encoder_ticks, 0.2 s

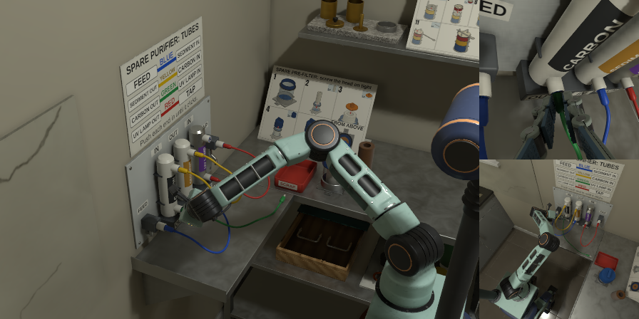R joints 29 60 68 95 70 -84 57, 695 -24 117, 55 -55 -63, -3 -77 64, 14. Torso joints 322. Base. Camera -30 1148 1189, 36 -76 -54, -90 -43 0
2373,2731,2823,3129,2844,1097,2699,14,322,0,0,2048

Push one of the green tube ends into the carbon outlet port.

2375,2729,2824,3133,2845,1096,2702,26,322,0,0,2048
